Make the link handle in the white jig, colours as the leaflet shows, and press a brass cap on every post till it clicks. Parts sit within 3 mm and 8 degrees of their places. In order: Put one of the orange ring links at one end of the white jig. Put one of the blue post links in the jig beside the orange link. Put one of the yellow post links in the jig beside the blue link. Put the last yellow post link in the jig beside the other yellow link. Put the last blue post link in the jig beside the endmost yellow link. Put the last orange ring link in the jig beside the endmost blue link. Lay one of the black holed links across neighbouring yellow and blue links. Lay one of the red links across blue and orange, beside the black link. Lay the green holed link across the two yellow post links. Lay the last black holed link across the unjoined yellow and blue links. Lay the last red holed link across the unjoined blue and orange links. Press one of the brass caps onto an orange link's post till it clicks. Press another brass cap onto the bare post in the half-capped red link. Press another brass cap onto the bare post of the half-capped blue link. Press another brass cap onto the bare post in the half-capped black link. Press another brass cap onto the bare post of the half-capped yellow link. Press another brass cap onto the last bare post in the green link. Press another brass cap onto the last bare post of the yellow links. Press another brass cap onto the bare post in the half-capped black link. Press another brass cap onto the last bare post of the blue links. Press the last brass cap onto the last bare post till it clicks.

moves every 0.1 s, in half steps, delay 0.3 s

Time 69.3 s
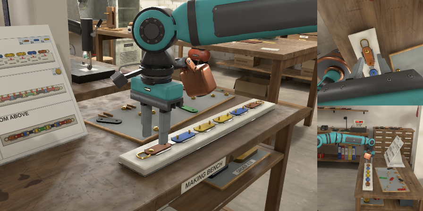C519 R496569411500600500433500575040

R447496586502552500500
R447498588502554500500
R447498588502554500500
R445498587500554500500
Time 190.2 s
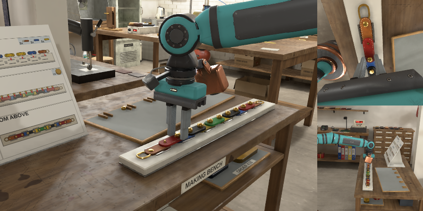C519 R511574420500600500420500560025

hold
R502486500
R502476502
R493472513
R483474527
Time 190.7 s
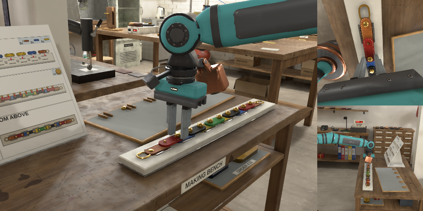C519 R511573420500600500420500560025

R466480553
R451486574
R437488598
R428494613
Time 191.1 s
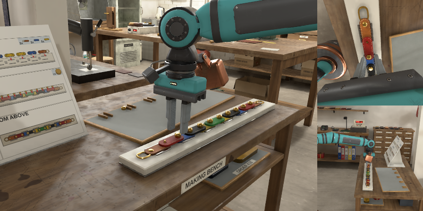C519 R509570423500600500420500560025

R422496622
R419498625
R419498627
R419498627
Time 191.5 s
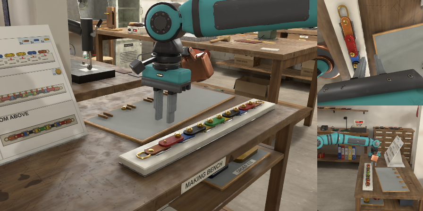C519 R500568436500600500420500560025

R419498627
R419500625
R423504618
R431510605
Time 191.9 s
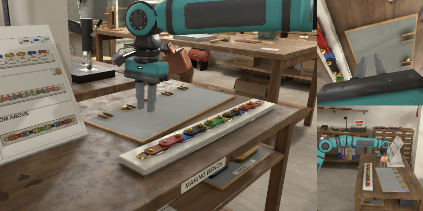C519 R488568455500600499420501560025

R446516583
R460518560
R477514536
hold
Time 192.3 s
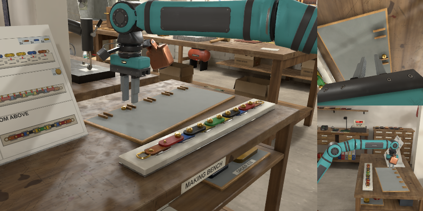C519 R477569472500600499420500560025

hold
hold
hold
R500512500
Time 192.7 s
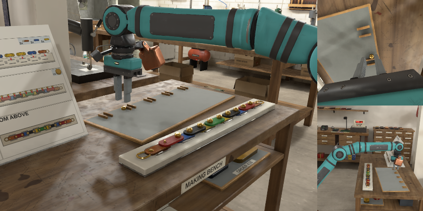C519 R473572479500600500420500560025

R502526500
R502534500
R502532500
R500522498
R500514498
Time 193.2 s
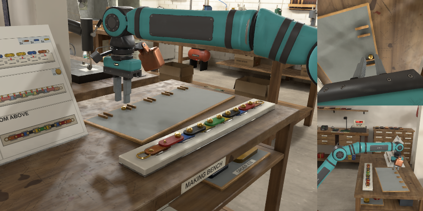C519 R472575479500600500420500560025

hold
R502502498
hold
R502498498500500500475
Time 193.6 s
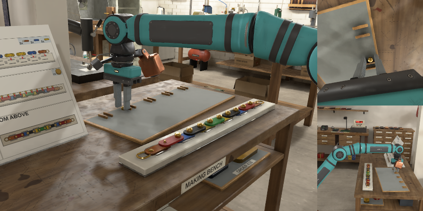C519 R472578479500600500420500560025

hold
hold
hold
hold
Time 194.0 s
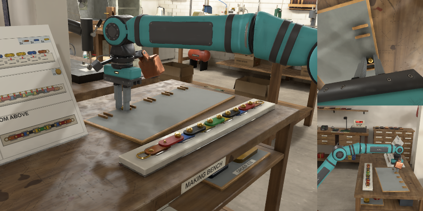C519 R472578479500600500420500560014

hold
R500486498
R503472496
R507458483
R516450466
R528450436
R541458410
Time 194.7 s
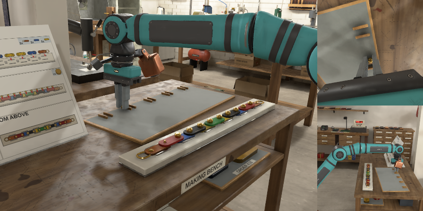C519 R473576479500600500420500560014

R554468386
R562480367
R565488358
R566494354
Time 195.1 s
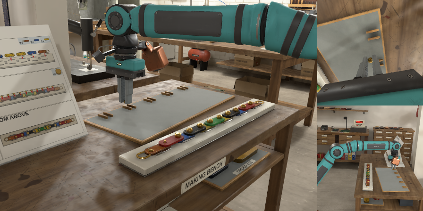C519 R477570468500600500420500560014

R567496352
R568496352
R569496350
R568496352
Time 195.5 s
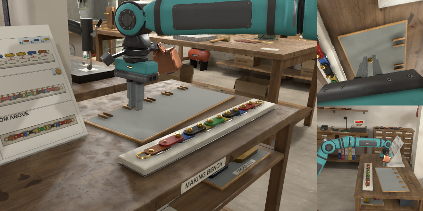C519 R488569444500600500420500560014

R565498362
R558500377
R547504403
R534504427
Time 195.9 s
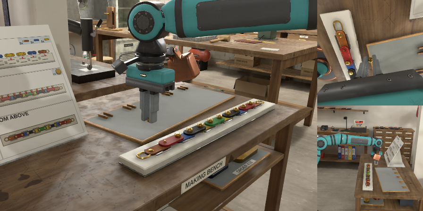C519 R496568425500600500420500560014

R523504455
hold
R506498491500500500500
hold
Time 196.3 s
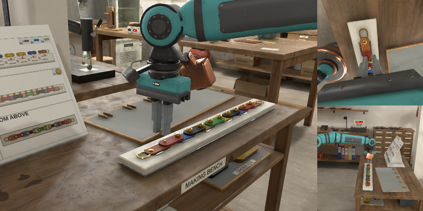C519 R502569412500600500420500560014

R502496500
hold
hold
hold
hold
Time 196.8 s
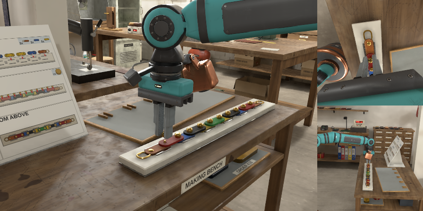C519 R503569411500600500420500560014

hold
R504498501
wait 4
R502500500
R502504502
R502508502
R502510502
R502512500
R502512500
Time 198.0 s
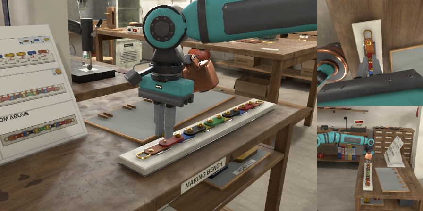C519 R503570411500600500420500560014

R502512500
R502512500
R502514500
R502514500
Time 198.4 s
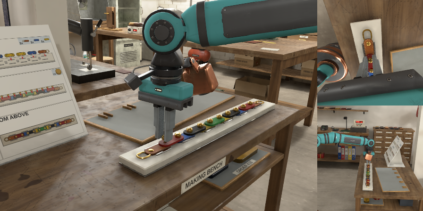C519 R503572411500600500420500560014

R502514500
hold
R502512500
hold
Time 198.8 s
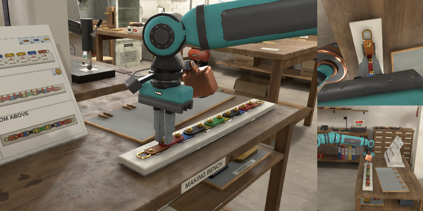C519 R503573411500600500420500560014

hold
R502504500
R502500500500500500511
R502498500
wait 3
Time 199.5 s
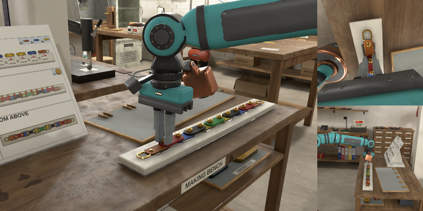C519 R503574411500600500420500560024

hold
hold
R502486500
R504474501
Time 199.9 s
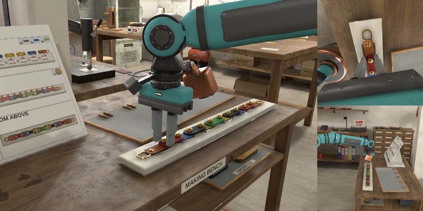C519 R503574411500600500420500560025

R509456506
R516442513500500500516
R524422525
R531402532
R536390537
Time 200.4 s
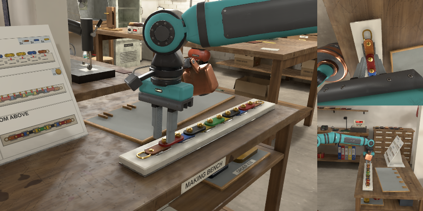C519 R504569412500600500420500560037

R539384540
R534398535
R527418528
R519448518
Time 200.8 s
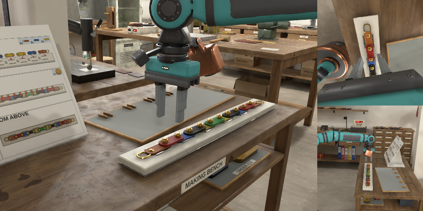C519 R507556416500600500420500560041

hold
hold
hold
hold
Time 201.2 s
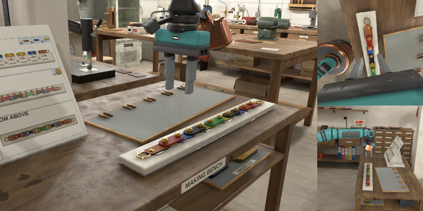C519 R511544420500600500420500560041

hold
hold
hold
hold
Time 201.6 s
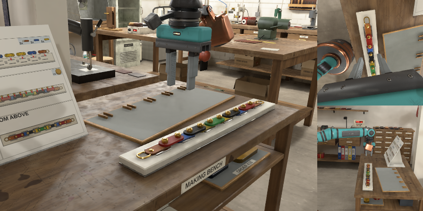C519 R512544421500600500420500560041

hold
hold
hold
hold
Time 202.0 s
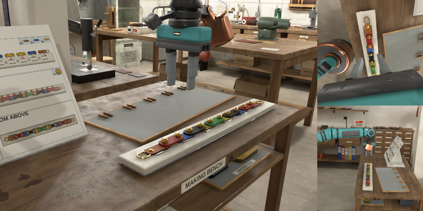C519 R512544421500600500420500560041

hold
hold
hold
hold
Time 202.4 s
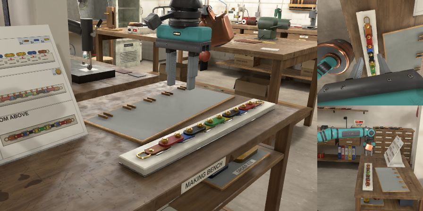C519 R512544421500600500420500560041

done
